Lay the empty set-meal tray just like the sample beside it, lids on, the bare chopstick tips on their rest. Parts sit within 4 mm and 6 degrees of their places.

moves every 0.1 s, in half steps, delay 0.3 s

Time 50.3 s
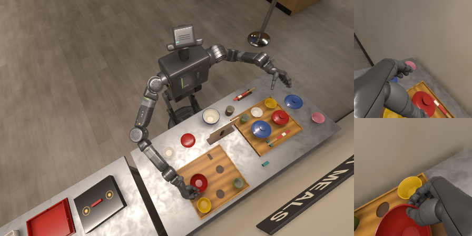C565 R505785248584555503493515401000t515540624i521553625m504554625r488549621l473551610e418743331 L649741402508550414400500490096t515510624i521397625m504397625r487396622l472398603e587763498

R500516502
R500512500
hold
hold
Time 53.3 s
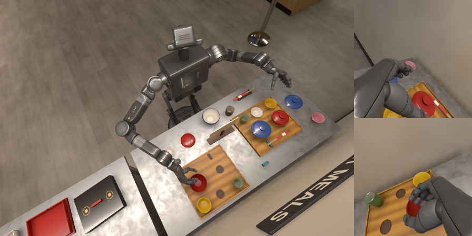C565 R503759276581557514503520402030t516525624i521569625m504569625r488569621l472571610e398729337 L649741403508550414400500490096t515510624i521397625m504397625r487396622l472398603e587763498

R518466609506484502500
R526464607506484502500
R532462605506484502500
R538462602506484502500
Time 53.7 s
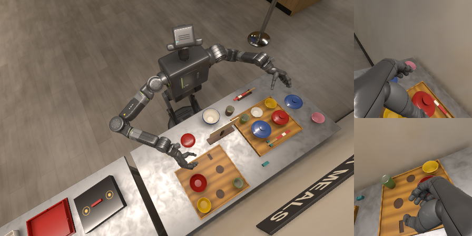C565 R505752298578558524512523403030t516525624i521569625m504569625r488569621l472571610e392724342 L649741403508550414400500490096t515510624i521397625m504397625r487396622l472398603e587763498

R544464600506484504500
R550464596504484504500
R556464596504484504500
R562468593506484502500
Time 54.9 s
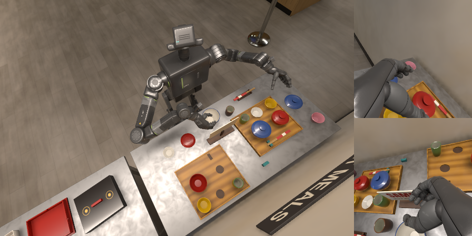C565 R538746356562560550538533414030t516525624i521569625m504569625r488569621l472571610e429735324 L649742403508550414400500490096t515510624i521397625m504397625r487396622l472398603e587763498

R519610523500496500500
R513602515
R508580508
R504548504500500500500
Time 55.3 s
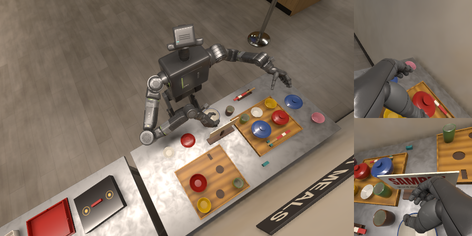C565 R543763362560560553541534415030t516525624i521569625m504569625r488569621l472571610e434748328 L649742403508550414400500490096t515510624i521397625m504397625r487396622l472398603e587763498

hold
R498504498
hold
hold
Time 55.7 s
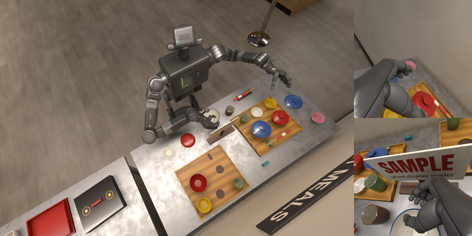C565 R545775364559560553542534416030t516525624i521569625m504569625r488569621l472571610e433754332 L649741403508550414400500490096t515510624i521397625m504397625r487396622l472398603e587763498

hold
hold
R498498496
hold
hold
R498500496
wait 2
R498520500502500500500t499504500i500496500m500496500r500497500l500496500
R498542500t500511498i500495499m500497499
R498560500t500502500i500499500m500498500r499499500l500498500
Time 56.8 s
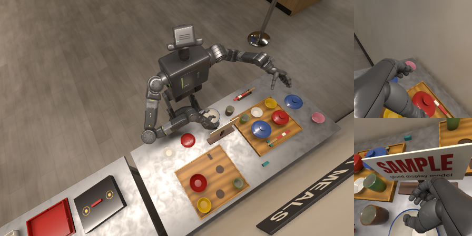C565 R545775363559560553541534416030t515525624i521569625m504569625r488569621l472571610e432753332 L649742403508550414400500490096t515510624i521397625m504397625r487396622l472398603e587763498

R498560498t501505499i500498500m500498500r499499500l500499500
R498550498t502516495i500491498m500495499
R498538498t500501500i500499500m500499500
R498518498t499492502
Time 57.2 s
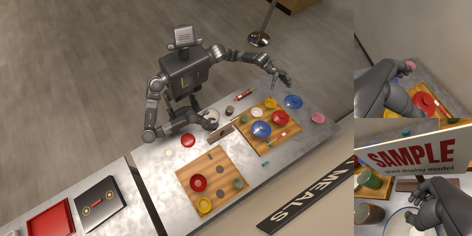C565 R544785363559560554541535416021t515531624i521566625m504566625r487567621l472568610e430757335 L649741403508550414400500490096t515510624i521397625m504397625r487396622l472398603e587763498

R498506498t498487503
Rt499494502
Rt500499500
hold
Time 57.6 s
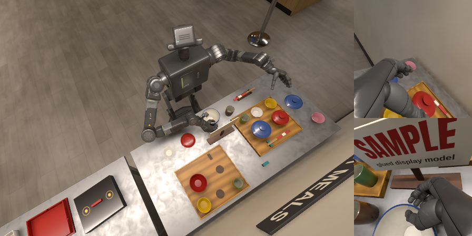C565 R544790363559560554541535416020t515530624i521564625m504565625r487566621l472568610e429759337 L649741403508550414400500490096t515510624i521397625m504397625r487396622l472398603e587763498

Rt500506499i500497500m500496500r500496500l500494500
Rt500505500
Ri500496500m500495500r500496500l501493499
Rt500503500i500496500m500495500r500496500l501493500
Rt500503500i500496500m500495500r500496500l500494500
Rt500504500i500496500m500495500r500496500l500495500
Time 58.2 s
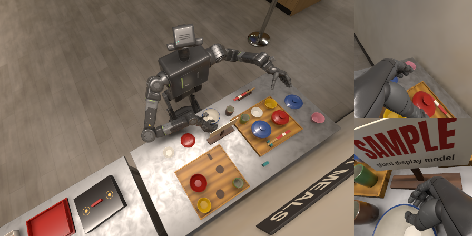C565 R544790363559560554541535416013t515533624i521562625m504561625r487562621l472561609e429759337 L649741403508550414400500490096t515510624i521397625m504397625r487396622l472398603e587763498

Rt500504500i500496500m501500500r500496500l500496500
Rt500504500i500496500m500501499r500496500
Rt500504500i500496500r501496500
Rt500501500i500495500r501495500
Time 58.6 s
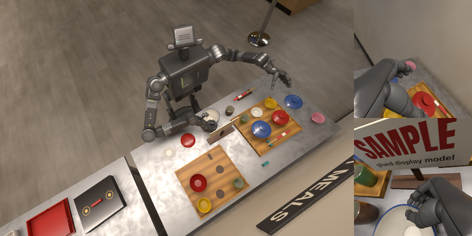C565 R544790363559560554541535416006t515536624i521557625m504557626r487558621l472555609e429759337 L649742403508550414400500490096t515510624i521397625m504397625r487396622l472398603e587763498

Rt500504498i500498499m500499500
Rt502515494i499493497m500496499r500498499
Rt503525489i499490495m501494498r500497499
Rt503526488i499488494
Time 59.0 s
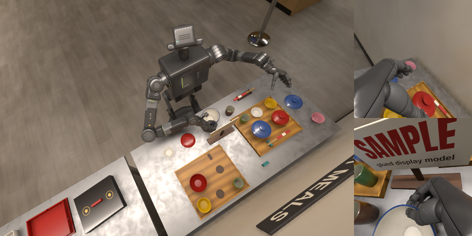C565 R544790363559560554541535416003t515538625i521554626m504558625r488553622l472553610e429759337 L649741403508550414400500490096t515510624i521397625m504397625r487396622l472398603e587763498

R500486496t503525489i499487494m500495498r501497499
R500460496t503524489r501496498
R500426494
R498400494t505524489
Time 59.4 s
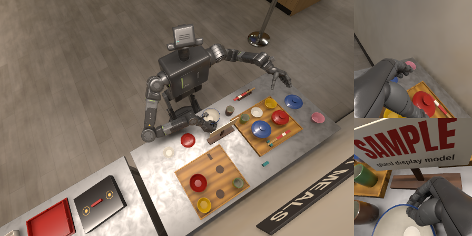C565 R544790363559560554541534416000t515541623i520554625m504556624r487553622l472553610e429759337 L649741403508550414400500490096t515510624i521397625m504397625r487396622l472398603e587763498

R498382488e524440455
R499374486
R501376482
R501380478502500502500
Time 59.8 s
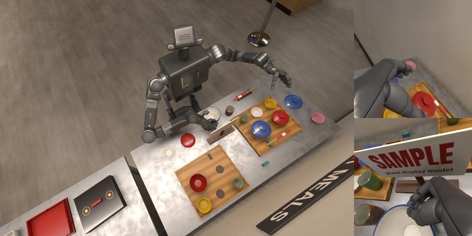C565 R544772362559560553541534416000t514541623i520554625m504556625r488554622l472553610e433752331 L649742403508550414400500490096t515510624i521397625m504397625r487396622l472398603e587763498

R499384466502502502500
R500388448
R501402430502504500500
R502418412502504500500
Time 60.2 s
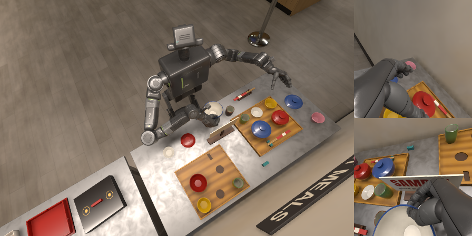C565 R545749358559561553541534415000t514541623i520554625m504556625r488554622l472553610e438738323 L649742403508550414400500490096t515510624i521397625m504397625r487396622l472398603e587763498

R502436398502506500500
R504452388502506500500
R505468384502506500500
R503484382502506500500
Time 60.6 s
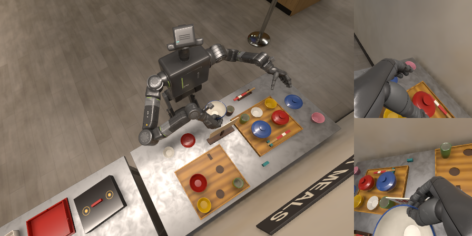C565 R545734345560561552539535415000t514541623i520554625m504556625r488554622l472553610e437727320 L649741403508550414400500490096t515510624i521397625m504397625r487396622l472398603e587763498

R503502380502506500500
R503524386502506500500
R502546392502506500500t505523490m501494497
R502566402502506500500
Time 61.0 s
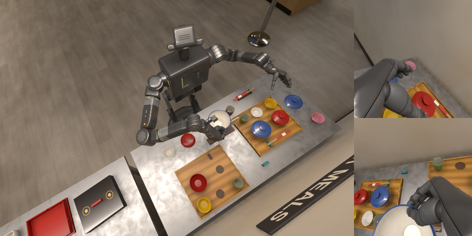C565 R547728322562560550535536413000t514541623i520554625m504556625r488554622l472553610e436725320 L649742403508550414400500490096t515510624i521397625m504397625r487396622l472398603e587763498

R502576410502506500500
R501586416502506500500
R501586422502506500500
R501590424500506500500
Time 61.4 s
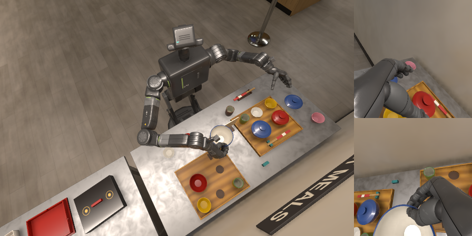C565 R548738301564560549532537413000t515541624i520554625m504556624r488554622l472553610e438729321 L649742403508550414400500490096t515510624i521397625m504397625r487396622l472398603e587763498

R503590424500506500500
R503590424
R503592428502504500500
R503594436502504500500
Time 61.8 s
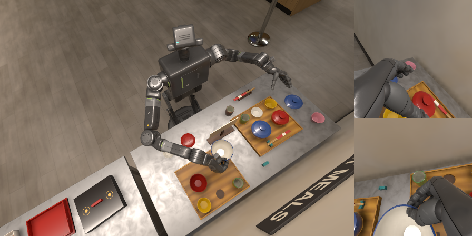C565 R548758283566560546529537412000t515541624i520554625m504556624r488554622l472553610e442735322 L649742402508550414400500490096t515510624i521397625m504397625r487396622l472398603e587763498

R502588450502504502500
R499572466500504502500
R501542480
R498520492i500488495r501494497
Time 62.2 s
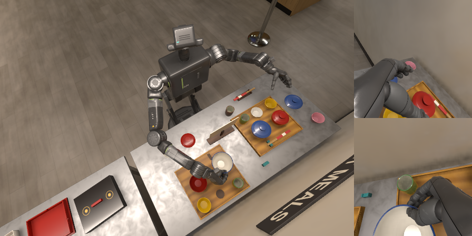C565 R549775271566559546527538412000t515541624i520554625m504556624r488554622l472553610e452740324 L649742402508550414400500490096t515510624i521397625m504397625r487396622l472398603e587763498

hold
hold
hold
R498496502502500500500
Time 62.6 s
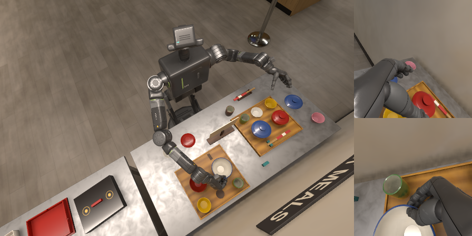C565 R549783267567560545526537411000t515541624i520554625m504556624r488554622l472553610e456742325 L649742402508550414400500490096t515510624i521397625m504397625r487396622l472398603e587763498

R496498502
R492502502504500498500
R492508502
R494512500504500498500
R496512500
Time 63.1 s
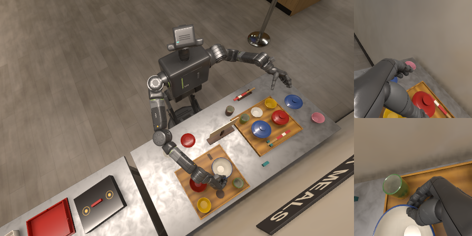C565 R549783267566560545526538411000t515541624i520554625m504556624r488554621l472553610e455742325 L649742402508550414400500490096t515510624i521397625m504397625r487396622l472398603e587763498

R498510500
R498506502
hold
hold
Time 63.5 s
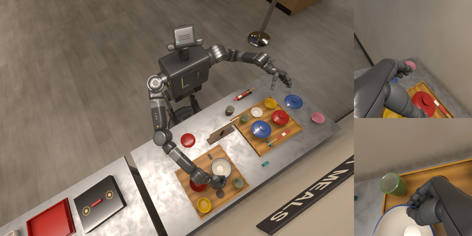C565 R549786267567558546526539412000t515541624i520554625m504556624r488554621l472553610e456743325 L649742402508550414400500490096t515510624i521397625m504397625r487396622l472398603e587763498

R496498500
hold
hold
Li499499500m500506500r500501500
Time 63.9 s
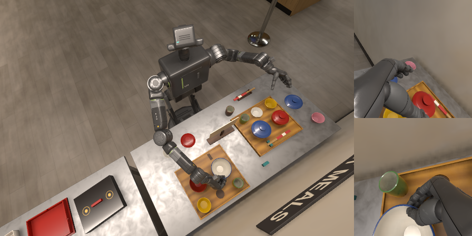C565 R549787268567558546526539412000t515541624i520554625m504556624r488553621l472553610e456743325 L649742402508550414400500490096t515510624i521397625m504397625r487396622l472398603e587763498

Lt500501500i497498500m500529494r500520500l501508504
Lt500502499i495498499m501552473r501551485l503536505
Lm502547456r502557460l507559485
Lt500501500m504525463r502537447l506550459
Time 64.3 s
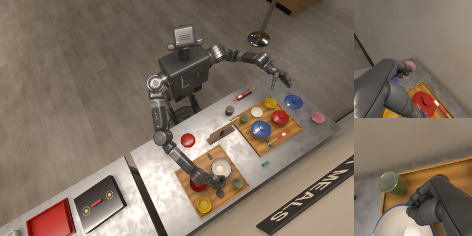C565 R549787268567558546526539412000t515541624i520554625m504556624r488553621l472553610e456743325 L649742402508550414400500490092t515510624i520396625m504409624r487403622l472399604e587763498

Li499500500m502507478l505523456
Lm500502493r501501485
Lm500501495r501499497l500499490
R498498500500500500500t504517493i500491496m500496498r500496498 L500500500t500497501i499502501r500500498l500499495
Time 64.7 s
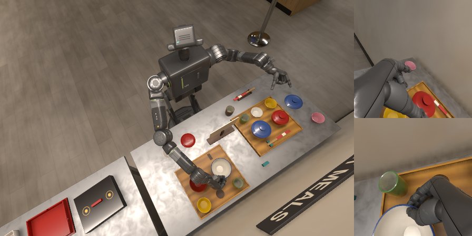C565 R549787268567558546526539412000t515541624i520554625m504556624r488553621l472553610e456743325 L649742402508550414400500490071t515512623i516395624m506456579r489460570l479462571e587763498

Rt501506498i500497499m500499499r500499499 L516512503508496500500t500491501i499508501r500500499
Rt500499500i500501500m500501500r500501500l500501500 L536530503516490501500t500486501i500511501
Rt500499500i500501500m500501500r500502500l500502500 L560548502524484503500t500488500i500513500
Rt500499500i500502500m500502500r500502500l500503500 L576562503530482503500t500489500i500513500
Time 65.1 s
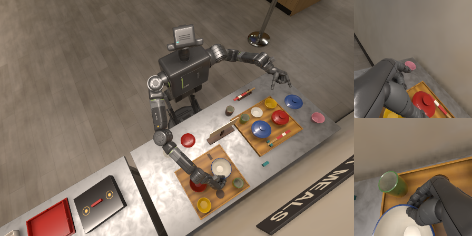C565 R549787268567558546526539412000t515540624i520554625m504556624r487554621l472553610e456743325 L650743403509551415401500490065t515508624i515399625m506457574r490460566l479461560e588763498

Rt500499500i500503500m500503500r500502500l500503500 L586570503536480505500t500498500i500503500e555462482
Rt500494500i500506500m500506501r500507500l500506500 L586572503536478507500t500492500i500507500m500500499r500500499l500500499e559456476
Rt501490500i500508500m500507501r500510500l500509500 L586570503536478507500t500497500i500503500m500499500r499500500l501500500e563454469
L586570503534478509500t500496500i500504500r499500500e562456458
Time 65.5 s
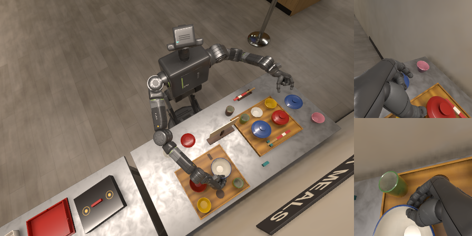C565 R549787268567558546526539412006t514537624i520557625m504559624r487557621l472556610e456743325 L667757404517569430403500477045t515494625i515413625m506457574r490460566l479461560e596758495

Rt500496500m500502500l500507500 L588572504534478509500t500498500i500504500r500500501
R496494500i501502500 L586572503534478511500t500494500i500508500m500500498r500500498l500500499
R498476502 L584574503532480511500t500501500i500501500m500501500r501500500l500501500
R496448502 L578574503530480511500t500501500i500497500l500500501
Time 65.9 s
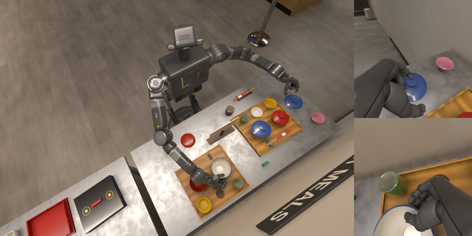C565 R549787267567558546526539412022t515528624i520564625m504565625r487566621l472566610e456743325 L685772406521584450407501463037t515489625i515419625m506456574r490460566l479461560e608749488

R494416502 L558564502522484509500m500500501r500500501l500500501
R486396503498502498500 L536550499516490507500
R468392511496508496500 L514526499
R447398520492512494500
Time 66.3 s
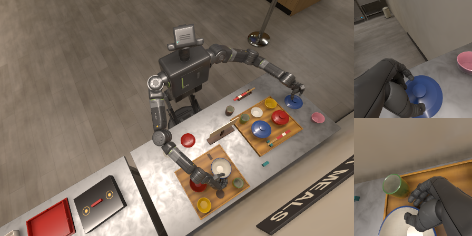C565 R549778268567558546526539412022t515529624i521565625m504565625r487566621l472568610e453740324 L698786407519593468412502453036t515489625i515418625m506457574r490460566l479461560e615748472

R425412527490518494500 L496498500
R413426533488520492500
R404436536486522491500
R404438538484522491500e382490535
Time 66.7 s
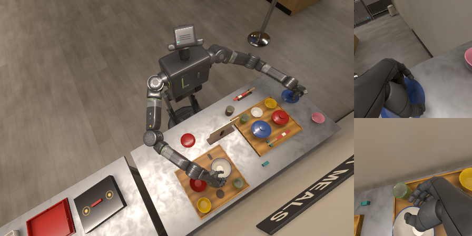C565 R540759270572558537520534408022t515529624i521565625m504565625r487566621l472568610e437735322 L701789407518594471413502452037t515489625i515418625m506456574r490460566l479461560e616749468

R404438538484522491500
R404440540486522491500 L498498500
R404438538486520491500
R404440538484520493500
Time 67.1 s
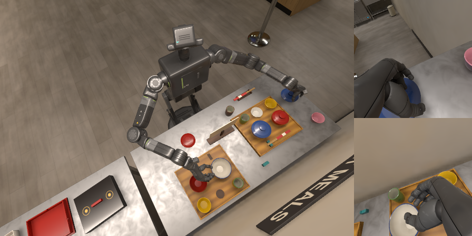C565 R522747276580557519506523403022t515529624i521565625m504565625r487566621l472568610e414732329 L701789407518594471413502452037t515489625i515418625m506456574r490460566l479461560e616750468

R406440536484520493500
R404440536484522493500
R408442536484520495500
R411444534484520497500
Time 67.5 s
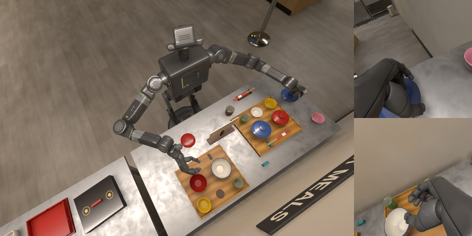C565 R501733284584554498491512401022t515529624i521565625m504565625r487566621l472568610e394724339 L700789407519594471413502452037t515489625i515418625m506456574r490460566l479461560e616750468

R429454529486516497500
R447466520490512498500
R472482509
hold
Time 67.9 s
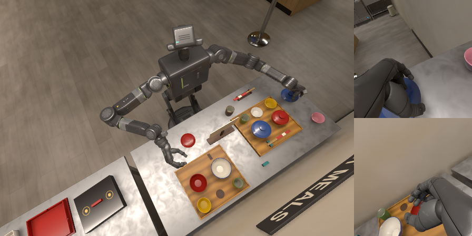C565 R486724289584551483479502402022t515529624i521565625m504565625r487566621l472568610e380711354 L700789407519594471413502452037t515489625i515418625m506456574r490460566l479461560e616750468

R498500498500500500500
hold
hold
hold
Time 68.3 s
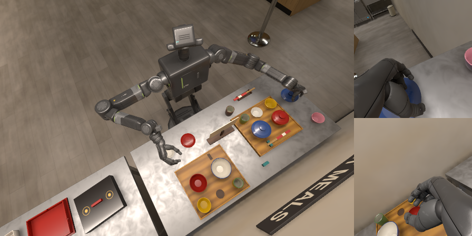C565 R482722290584550480477500403022t515529624i521565625m504565625r487566621l472568610e377707358 L700789407519594471413502452037t515489625i515418625m506456574r490460566l479461560e616750468

hold
L497498516
R500498498 L493498534
L490498556
L487498566
L490498560
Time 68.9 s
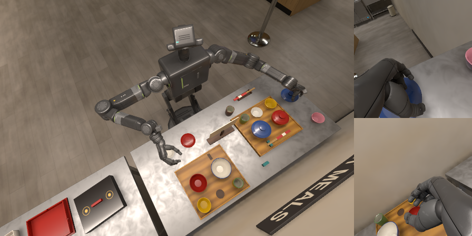C565 R482722290584550480477500403022t515529624i521565625m504565625r487566621l472568610e377707358 L699789411519594471413502452037t515489625i515418625m506456574r490460566l479461560e615749471

L492498542502498502500
L495498520e497486520
L498498506
hold
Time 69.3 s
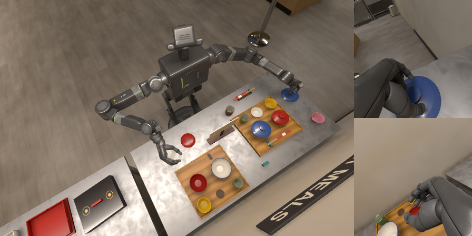C565 R482722290584550480477500403022t515529624i521565625m504565625r487566621l472568610e377707358 L698789422518594471413502451037t515489625i515418625m506456574r490460566l479461560e613746482

hold
hold
L500512500500502498500t500496500i500503500
L500524500t501486499i501513499m500500498r500500498l500500498
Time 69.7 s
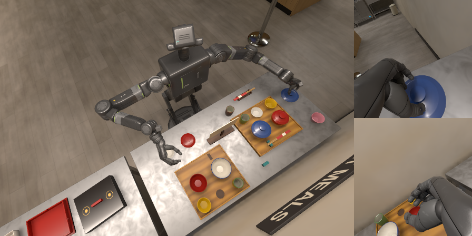C565 R482722290584550480477500403022t515529624i521565625m504565625r487566621l472568610e377707358 L698789422518594472413502451037t515489625i515418625m506456574r490460566l479461560e613745483

L498530500t500496500i500504500m499500500r500499500l500500499
L500524498t500502500i500498500m500500501r500500501
L500514498m500500501r500500501l501500501
hold
hold
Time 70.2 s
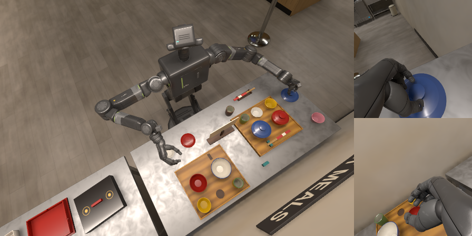C565 R482722290584550480477500403022t515529624i521565625m504565625r487566621l472568610e377707358 L697794422519594471413503452026t515482624i515425625m506456574r490460565l478461559e612747482

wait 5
Lt500493500i500505500
Li500510500
Lt500494500i500505500
L500498498t500496500i500504500
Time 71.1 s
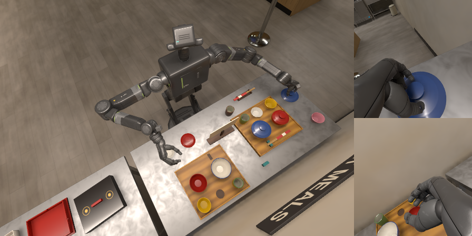C565 R482722290584550480477500403022t515529624i521565625m504565625r487566621l472568610e377707358 L698795422519594471413503451032t515486624i515421625m506456574r490460566l479461560e612747482

Lt500501500i500499500
Lt500496499i500504499m500500499r500500499l500500499
L498498498t501492498i501509498m500500497r500500497l500500498
Lt501488498i501512498l501500497
L496484496m500500497r500500497
L490460490500502500500m500500497r500500497l501500497
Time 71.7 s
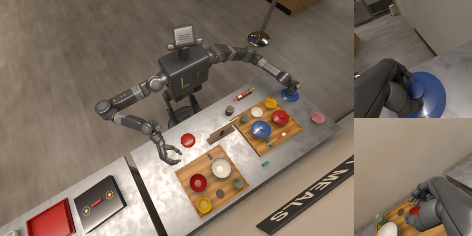C565 R482722290584550480477500403022t515529624i521565625m504565625r487566621l472568610e377707358 L698795422519594471413503451021t515478624i515428625m506456573r490460565l479461559e612747482

L477434479500504500500m500500497r500500497
L461416464500508500500m500500497r500500497l500500498e512468512
L446412450500510500500m500500497r500500497l500500498e514468507
L434418439500510500500e512476498
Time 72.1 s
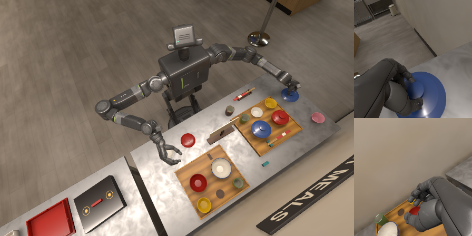C565 R483722290584550480477500403022t515529624i521565625m504565625r487566621l472568610e377707358 L696791421518594471412502452020t515478624i515429625m506456569r490460562l479461555e613745483

L425428433500512500500m500500497r500499498l500499498e512484488
L423434431500512500500
L425436431500512502500
L425440429500512502500m500499498r499499499l500499499
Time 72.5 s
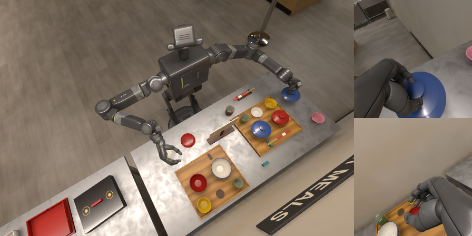C565 R482722290584550480477500403022t515529624i521565625m504565625r487566621l472568610e377707358 L685775411517594470409503458020t515478624i515429625m506456566r490460559l479461553e615740483

L421444427500514502500
L417452425500514500500
L415462423498516500500r500499499l500499499
L415472421498516500500
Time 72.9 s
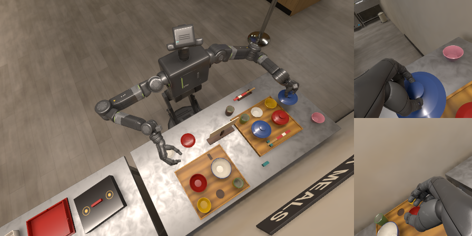C565 R482722290584550480477500403022t515529624i521565625m504565625r487566621l472568610e377707358 L668762396514594469406503466021t515478624i515429625m506455563r490459557l478459551e618741475

L413480420500516502500
L413486420500514500500e497522418
L411490418500514502500e493520416
L413492418500514500500
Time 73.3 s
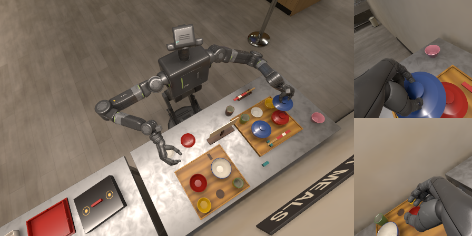C565 R482722290584550480477500403022t515529624i521565625m504565625r487566621l472568610e377707358 L653756382511594467403503475021t515478624i515429625m506455563r490458556l478458551e619746461

L413492420500514500500
L411496420500516500500e483510415
L411496420498516502500e493486424
L413496420498516502500e501468428
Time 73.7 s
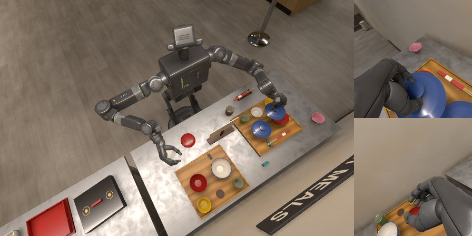C565 R482722290584550480477500403022t515529624i521565625m504565625r487566621l472568610e377707358 L636754366508594467401503484021t515478624i515429625m506455563r490458556l478458551e617750444

L413498422500514502500e497464426
L411500422500516502500e485474421
L411502422500516500500e471486419
L411504420500516500500e461496418
